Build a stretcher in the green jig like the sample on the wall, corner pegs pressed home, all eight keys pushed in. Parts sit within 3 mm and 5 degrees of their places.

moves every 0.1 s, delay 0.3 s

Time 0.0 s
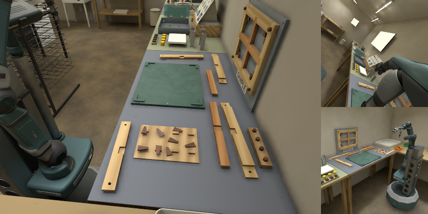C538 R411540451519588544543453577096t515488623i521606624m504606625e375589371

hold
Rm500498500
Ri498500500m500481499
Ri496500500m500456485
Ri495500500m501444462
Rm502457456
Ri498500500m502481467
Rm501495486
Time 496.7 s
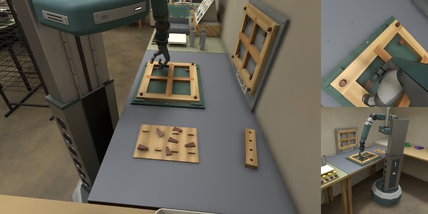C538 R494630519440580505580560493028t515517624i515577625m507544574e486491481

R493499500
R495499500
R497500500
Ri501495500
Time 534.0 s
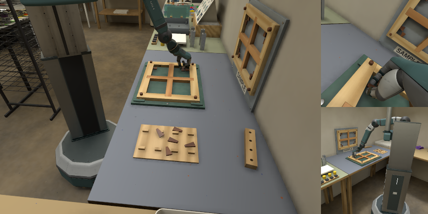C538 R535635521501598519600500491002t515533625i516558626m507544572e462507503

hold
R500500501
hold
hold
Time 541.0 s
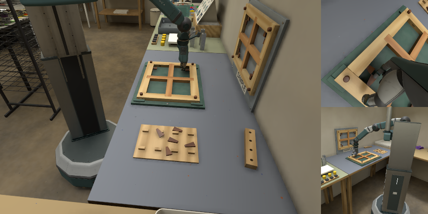C538 R535629522505580560492560420031t515516624i514581626m507544574e459519503

R500502496i501489497
R500501495i501493499
R500500496i500497500
Ri499505501
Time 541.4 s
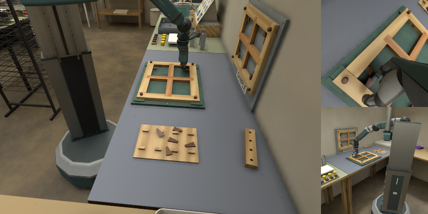C538 R535630521505580560493560420024t515516624i516567624m507544574e460518502

R501500498i499512502
Ri499513502
hold
Ri499505500
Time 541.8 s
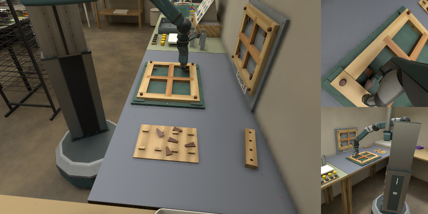C538 R535630520505580560493560420023t515517624i516565624m507544574e460518501

R499500502
R499500503
R500500504
R500500506
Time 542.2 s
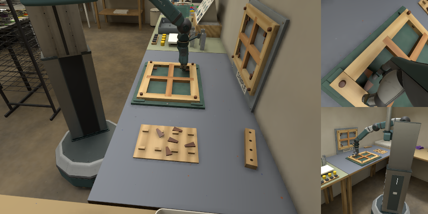C538 R535630519505580560493560420028t515517624i515576625m507544574e460518501

R500500507
R500500507
R500499506
R500499506
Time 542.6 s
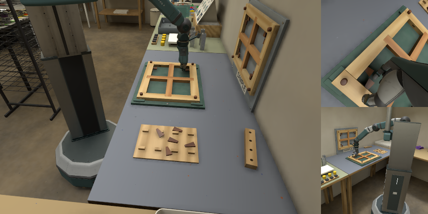C538 R535630521505580560493560420029t515516624i515577625m507544574e460519502

hold
Ri501495500
hold
Ri501493500
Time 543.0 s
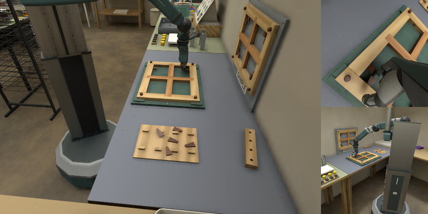C538 R535630523505580560493560420031t515516624i515581625m507544574e459520503

Ri501492500
R499497497500501500500
R498493489500502500500i501491500
R498486486500502500500i501492500
R499480488500502500500i500499500
R499483493i500503500
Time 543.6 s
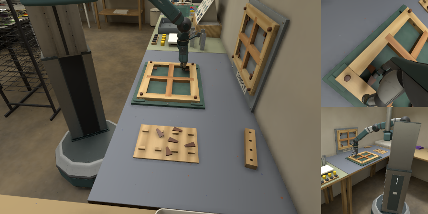C538 R535629522506580560492560421029t515516624i515577625m507544574e460516503

R499492497i499505500
hold
hold
hold
